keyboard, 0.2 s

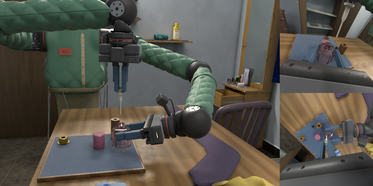R -53 130 638, 0 100 1, 99 0 -15, 10. L -44 259 621, -96 22 15, 15 0 99, 55. Base. Camera 324, 0 22 98, 100 -2 0

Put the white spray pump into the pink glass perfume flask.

R> d4 f6 s10 x2 L> x10
